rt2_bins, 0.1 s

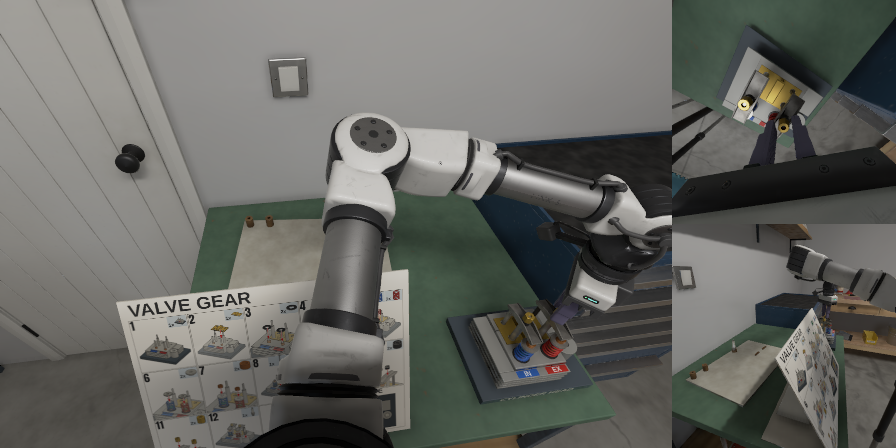R 489 -438 159, 1 0 -100, 72 -70 1, 22. Base. Camera 251 -11 658, 71 -10 -70, -13 -99 0

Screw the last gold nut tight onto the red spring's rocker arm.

0 128 128 128 128 128 127 255 128 128 128
